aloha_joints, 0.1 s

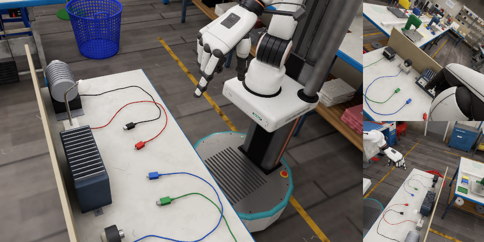R joints -23 -17 110 -33 61 15, 516 164 337, 1 3 -100, 100 -2 1, 94, tips 22 -14 176, 21 140 179, 9 62 105, -14 57 94, -30 55 85. Torso joints 483. Base. Camera 1025 613 817, -48 -55 -69, -80 59 9
[-0.402, -0.292, 1.926, -0.576, 1.064, 0.257, 0.69, 0.022, -0.014, 0.176, 0.021, 0.140, 0.179, 0.009, 0.062, 0.105, -0.014, 0.057, 0.094, -0.030, 0.055, 0.085, 0.483, 0.000, 0.000, 0.000]

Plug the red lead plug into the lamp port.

[-0.275, -0.323, 2.045, -0.396, 0.861, 0.278, 0.59, 0.022, -0.003, 0.176, 0.021, 0.132, 0.178, 0.009, 0.062, 0.105, -0.014, 0.057, 0.093, -0.030, 0.055, 0.084, 0.483, 0.000, 0.000, 0.000]
